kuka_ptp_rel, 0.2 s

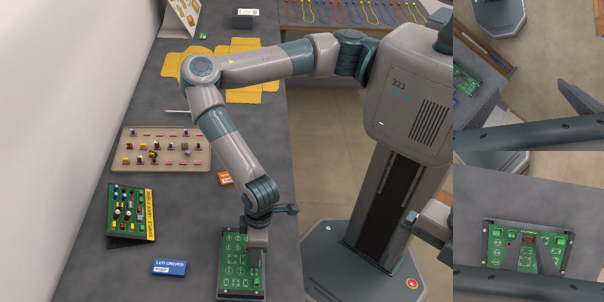R joints 92 32 -114 108 -96 68 -54, 556 -144 44, 0 1 -100, 76 65 0, 27. L joints 115 43 -95 106 111 -97 63, 559 227 362, 0 0 -100, 0 100 0, 128. Torso joints 697. Base. Camera 1044 204 992, -53 -50 -68, -69 73 1

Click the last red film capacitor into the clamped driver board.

R: PTP_REL {A1 -0.02, A2 -0.03, A3 0.00, A4 -0.11, A5 0.08, A6 0.00, A7 -0.10}
R: GRIP(32.0)
L: PTP_REL {A1 -0.03, A2 -0.03, A3 -0.01, A4 -0.09, A5 -0.01, A6 -0.01, A7 -0.06}
